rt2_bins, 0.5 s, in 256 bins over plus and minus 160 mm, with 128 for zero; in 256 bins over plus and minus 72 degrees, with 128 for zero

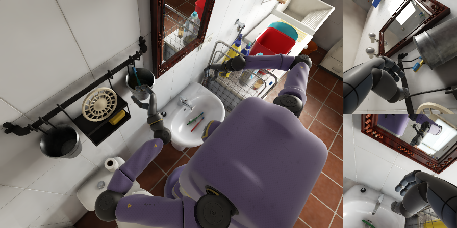R 418 -358 1301, 1 21 -98, 99 -16 -3, 24, tips 17 20 105, 26 60 106, 7 60 106. L 508 115 1532, 96 27 11, -21 89 -40, 26, tips 17 -19 106, 26 -61 106, 7 -61 106. Camera 153 354 2173, 27 -37 -89, -73 -68 7

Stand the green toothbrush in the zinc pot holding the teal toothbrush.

0 114 118 58 133 129 123 176 128 128 128 128 128 128 128 128 128 109 178 103 126 118 127 176 128 128 128 128 128 128 128 128 128
